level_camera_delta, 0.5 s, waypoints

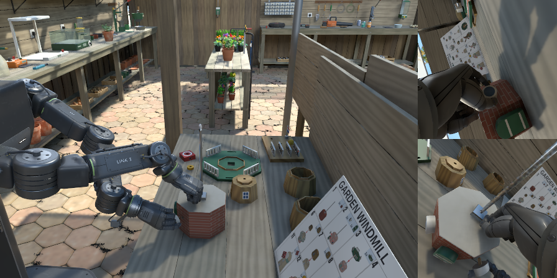R -51 577 786, 2 100 2, 100 -2 -8, 0, tips 28 55 82, 18 36 53, 4 34 54, -8 32 49, -19 32 46. L -109 613 749, 66 50 56, -64 -2 77, 16, tips 13 -20 104, 13 -59 105, 6 -38 54, -8 -36 48, -18 -34 44. Base. Camera 676, 0 42 91, 100 1 0

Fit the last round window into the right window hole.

R499516499497500503500t498480516i500500500m500501500r500500500l501499500 L505504500498500503484t500494499i501506499m500500500r500500499l500500500 B500500500
